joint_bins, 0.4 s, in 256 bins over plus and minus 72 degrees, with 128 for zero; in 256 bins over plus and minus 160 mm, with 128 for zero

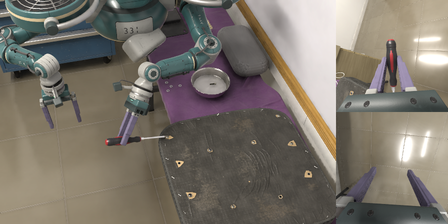R joints 52 74 -50 121 81 -91 -138, 298 -281 106, 10 5 -99, 2 -100 -5, 80. L joints 70 10 -82 91 -139 55 3, 435 -114 124, 52 -53 -67, -85 -26 -46, 24. Torso joints 412. Camera 1253 -187 1170, -64 17 -75, 25 97 1

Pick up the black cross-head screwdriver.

128 128 128 128 128 128 128 255 128 127 129 126 127 129 130 47 128
